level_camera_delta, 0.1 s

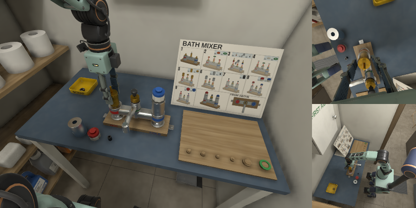R -162 379 424, 0 100 0, 20 0 98, 53. Base. Camera 528, 1 71 70, 100 -2 0

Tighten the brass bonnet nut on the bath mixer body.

R500500500500441500500 B500500500
